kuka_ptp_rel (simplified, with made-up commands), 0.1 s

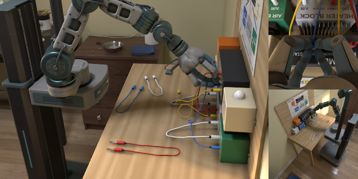R joints 80 -96 22 103 8 11 -39, 647 -52 981, 70 5 -71, 44 75 50, 12, tips 0 -17 157, 18 0 156, 0 14 156, -14 0 156. Torso joints 559. Base. Camera 676 -1212 1551, -24 85 -47, 97 25 -5

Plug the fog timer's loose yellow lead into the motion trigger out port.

GRIP(0.0)
